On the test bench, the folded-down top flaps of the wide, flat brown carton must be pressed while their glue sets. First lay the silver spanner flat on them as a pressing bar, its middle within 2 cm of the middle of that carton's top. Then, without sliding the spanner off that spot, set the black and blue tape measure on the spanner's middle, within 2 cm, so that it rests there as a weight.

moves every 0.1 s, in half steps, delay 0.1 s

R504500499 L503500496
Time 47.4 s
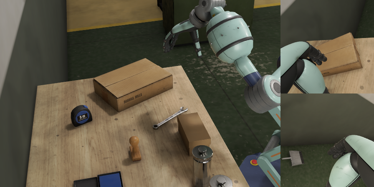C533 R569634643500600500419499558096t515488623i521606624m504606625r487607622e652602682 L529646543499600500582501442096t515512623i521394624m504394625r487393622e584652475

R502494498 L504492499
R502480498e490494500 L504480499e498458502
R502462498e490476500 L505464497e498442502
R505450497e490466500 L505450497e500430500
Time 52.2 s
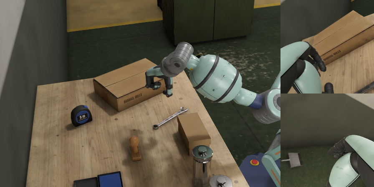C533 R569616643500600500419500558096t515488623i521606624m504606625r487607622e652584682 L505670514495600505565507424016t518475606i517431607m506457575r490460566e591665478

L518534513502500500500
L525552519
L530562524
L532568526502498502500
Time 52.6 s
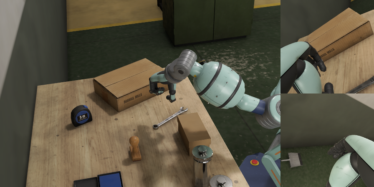C533 R569616643500600500419500558096t515488623i521606624m504606625r487607622e652584682 L509679518495600505565507425016t518475606i517431607m506457575r490460566e595671479

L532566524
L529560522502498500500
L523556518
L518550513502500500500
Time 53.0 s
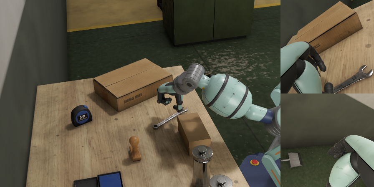C533 R569616643500600500419500558096t515488623i521606624m504606625r487607622e652584682 L515694523494600506566508426016t518475606i517431607m506457575r490460566e603682481

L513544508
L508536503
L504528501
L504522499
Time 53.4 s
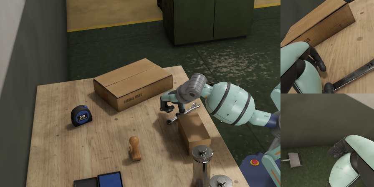C533 R569616643500600500419500558096t515488623i521606624m504606625r487607622e652584682 L517703525494600506566509426016t518475606i517431607m506457575r490460566e608687482

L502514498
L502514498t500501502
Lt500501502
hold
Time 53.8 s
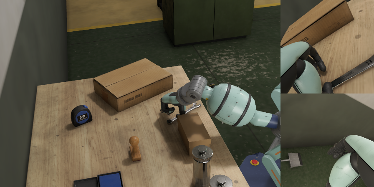C533 R570616643500600500419499558096t515488623i521606624m504606625r487607622e652584682 L517704525494600506566509426014t517474604i517431607m506457575r490460566e609688483

Lt500502503
L500510498
L500498498
L504484499t500502504
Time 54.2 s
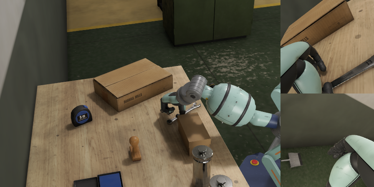C533 R570616643500600500419500558096t515488623i521606624m504606625r487607622e652584682 L517704525494600506566508426015t517474605i517431607m506457575r490460566e609688483

L519474506
L538470515t500500501
L551480520t500499498
L551492520
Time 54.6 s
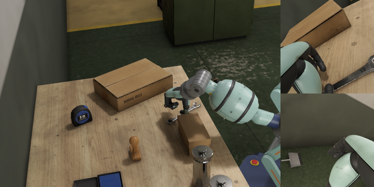C533 R569616643500600500419500558096t515488623i521606624m504606625r487607622e652584682 L522700528494600506566509426016t517475608i517431607m506457575r490460566e611688482

L540510515
L527522509
L515526505
L508526501
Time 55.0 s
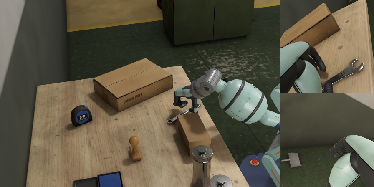C533 R569616643500600500419500558096t515488623i521606624m504606625r487607622e652584682 L529703531494600506566509426015t517475606i517431607m506457575r490460566e617691482

L504520499
L502512498
hold
L500506498
